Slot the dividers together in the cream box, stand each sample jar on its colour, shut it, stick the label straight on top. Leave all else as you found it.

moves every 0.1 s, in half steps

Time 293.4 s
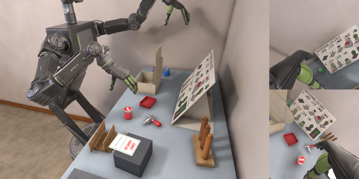C530 R482597417500600500599500485096t515488623i521606624m504606625r487607622l472604602e396587398 L556537499502600495406504533096t515512623i521394624m504394625r487393622l472396602e497542554

L444432509514498505500e482420497
L470464503
L492492504502500502500
hold
hold
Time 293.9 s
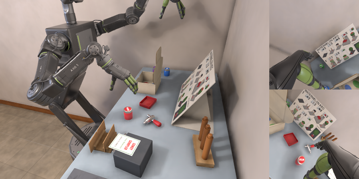C530 R482597416500600500599500485096t515488623i521606624m504606625r487607622l472604602e396587399 L551530499500600500405500532096t515512623i521394624m504394625r487393622l472396602e495532554

B501500498
B503499489
L498498502 B507497477
B510495464
B514494452
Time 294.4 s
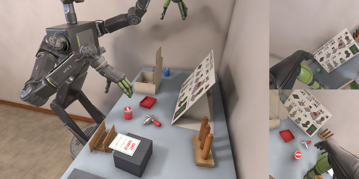C530 R475596408500600500597500477096t515488623i521606624m504606625r487607622l472604602e390587397 L551530485500600500408500540096t515512623i521394624m504394625r487393622l472396602e498532545

B517493442
B519492435
B520491430
B521490425
B522490423
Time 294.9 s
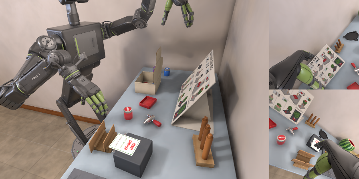C530 R453596384500600500589500455096t515488623i521606624m504606625r487607622l472604602e366587394 L544530442500600500420500560096t515512623i521394624m504394625r487393622l472396602e508532511

B521490425
B520490428
B519491434
B517493442
B514494451
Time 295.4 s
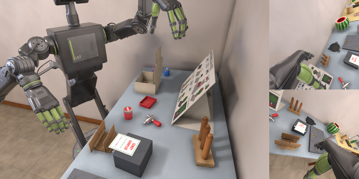C530 R420597364500600500573500432096t515488623i521606624m504606625r487607622l472604602e341587397 L523530394500600500439500579096t515512623i521394624m504394625r487393622l472396602e508532474

B511495461
B508497474
B504498486
hold
hold
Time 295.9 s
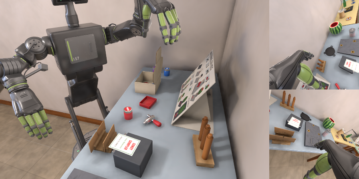C530 R411597361500600500569500427096t515488623i521606624m504606625r487607622l472604602e332587399 L516530384500600500445500583096t515512623i521394624m504394625r487393622l472396602e506532461

hold
hold
hold
hold
hold
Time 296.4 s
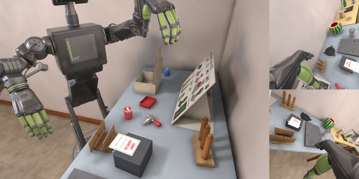C530 R411597361500600500569500427096t515488623i521606624m504606625r487607622l472604602e333587399 L516531384500600500445500583096t515512623i521394624m504394625r487393622l472396602e505532461

hold
hold
hold
hold
Li501500500r500511501l500502501
Li502500500m501500500r500542494l502524507
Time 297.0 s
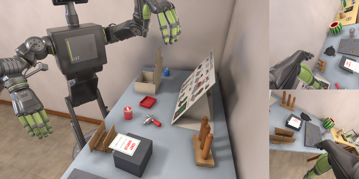C530 R411597361500600500569500427096t515488623i521606624m504606625r487607622l472604602e333587399 L517530384500600500445500583096t515512623i521394624m504394625r487396622l472396603e506532461

Li502500500m502500500r502563467l506554496
Lm502500500r503549448l507560468
Ll505537455
Ll501510466
hold
